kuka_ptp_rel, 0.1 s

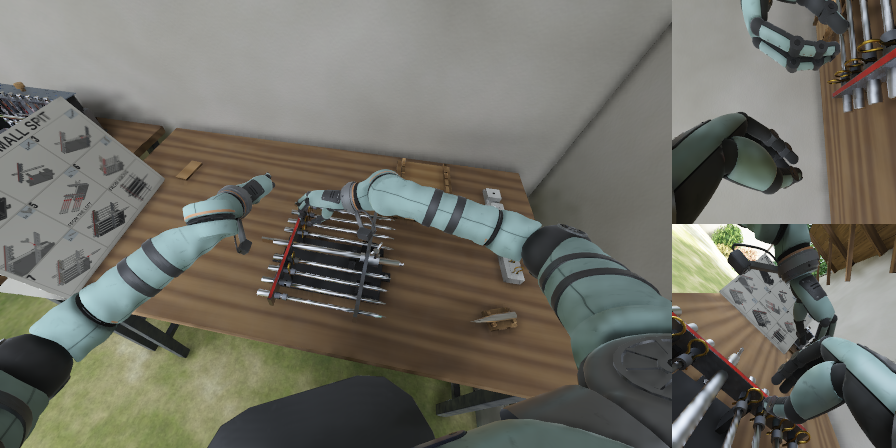R joints 44 47 -49 98 87 -34 -12, 517 -72 127, 21 36 -91, 46 78 42, 14, tips 12 25 105, 18 52 105, 4 52 106. L joints 48 29 -48 97 19 -52 16, 596 27 170, 75 11 -66, -40 86 -31, 3, tips 13 -31 104, 18 -47 105, 3 -47 105. Torso joints 290. Base. Camera 110 -21 613, 60 -17 -78, -25 -97 2

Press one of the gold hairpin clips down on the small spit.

R: PTP_REL {A1 -0.34, A2 -0.25, A3 -0.10, A4 -0.16, A5 -0.30, A6 0.28, A7 -0.30}
R: GRIP(13.8)
L: GRIP(3.7)
